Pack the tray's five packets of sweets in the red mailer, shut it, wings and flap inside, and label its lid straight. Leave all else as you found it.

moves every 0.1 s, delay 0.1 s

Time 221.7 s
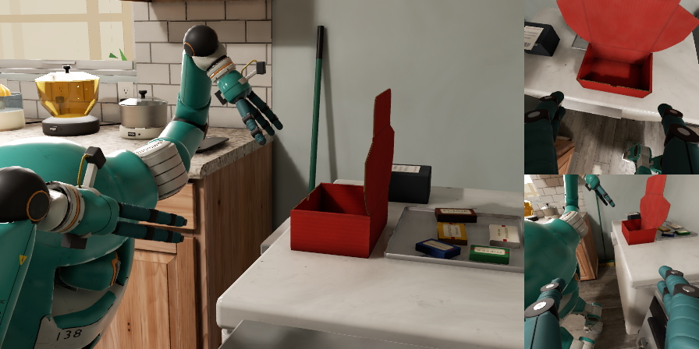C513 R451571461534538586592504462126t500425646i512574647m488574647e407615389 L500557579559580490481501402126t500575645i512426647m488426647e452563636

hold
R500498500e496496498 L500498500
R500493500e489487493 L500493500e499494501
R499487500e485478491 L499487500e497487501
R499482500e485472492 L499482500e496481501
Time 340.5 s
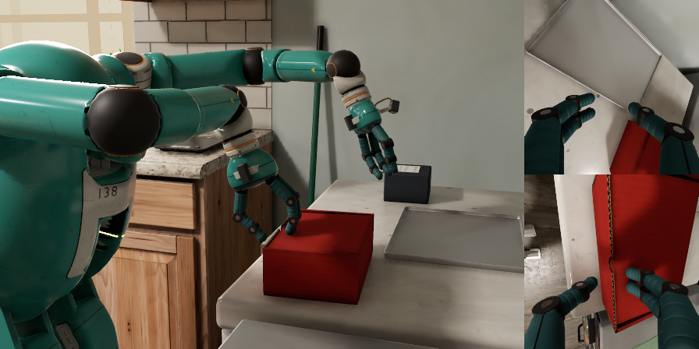C513 R503591512534594492591465476039t500472645i512528647m488528646e454532450 L564575578540587472520461410046t500532645i512469646m488469646e490526652

L503497551492483499500
L502498552492483499500
L502499552491483499500
L501499552491483498500
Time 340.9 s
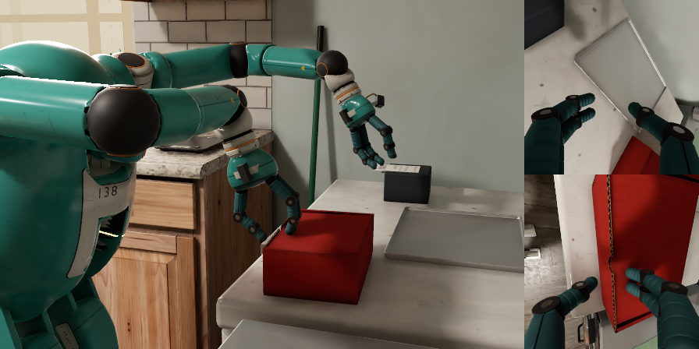C513 R503591512534594491591465476039t500472645i512528647m488528647e454532450 L565574600549583473541451423046t500532645i512469646m488469646e478522666

L499500552491484498500
Rm500496500 L499500553490484498500
Rm500496499 L498501551490484498500
Rm500495499 L498501552490484498500
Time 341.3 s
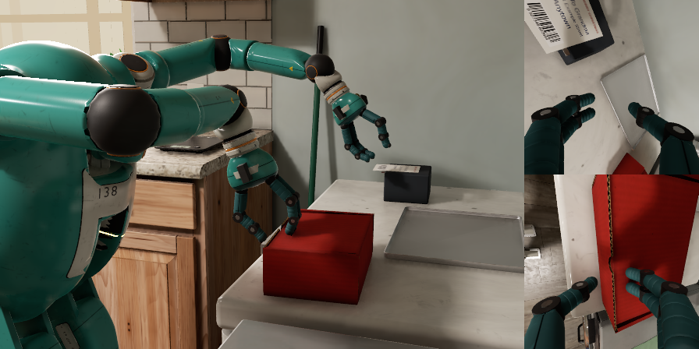C513 R503591512534594491591465476039t500472645i512527647m488528647e454532450 L565574623559577475556439443046t500532645i512469646m488469646e465517675

L499502551490484498500
L502508549490484498500
L505515545490485498500
Ri500497499 L507518534491489499500
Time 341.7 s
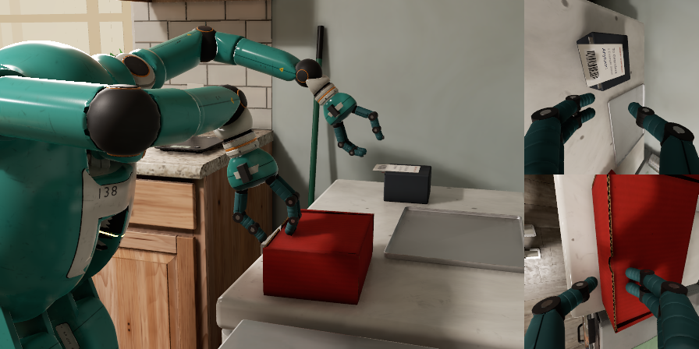C513 R503591512534594491591465476039t500472645i512527647m488527647e454532450 L565576645567571478564430468046t500532645i512469646m488469646e457514679

L507517523494492499500
L505510511497496499500
Ri500497500
hold
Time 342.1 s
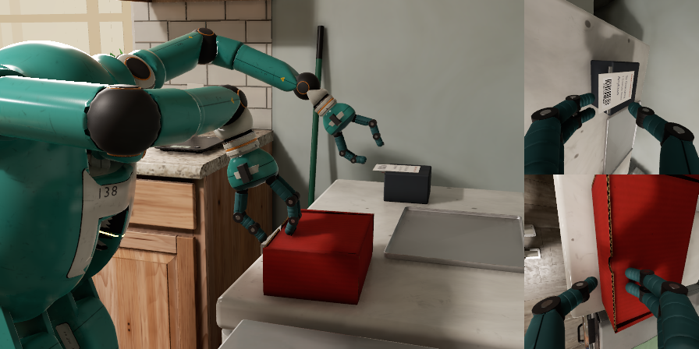C513 R503591512534594491591465476038t500472645i512527646m488527646e454532450 L567582653570569479565427480046t500532645i512469646m488469646e458515679

hold
R499504500
hold
Rm500495500 L501501498
hold
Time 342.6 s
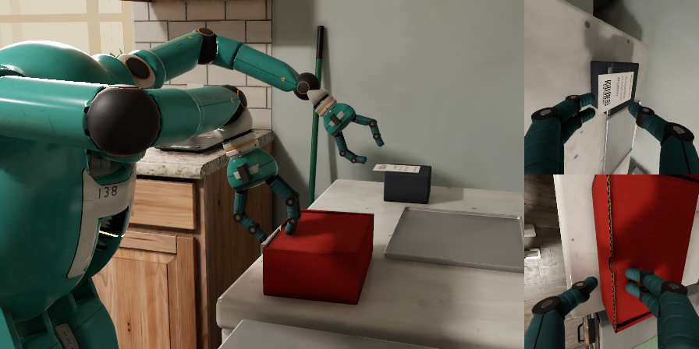C513 R503591512534594491590465476038t500472645i512527646m488527646e454532450 L567582653570569479566427479046t500532645i512469646m488469646e458515679

hold
hold
R500494500 L501505500t500495500i500505500m500504500
R502484498500501500500 L503511499
R507480493502506500500i500500501m500499500 L504515499t500495500m500504500
